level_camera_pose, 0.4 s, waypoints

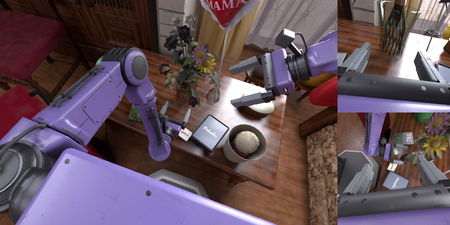R 184 368 281, -73 67 14, 10 -9 99, 94. L 39 652 369, 36 14 92, 93 1 -37, 94. Camera 1099, 0 88 47, 100 0 0
R546592320427567514510491599094 L510663342536514592593501463094

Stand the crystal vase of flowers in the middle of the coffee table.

L509663341536514592593501463094
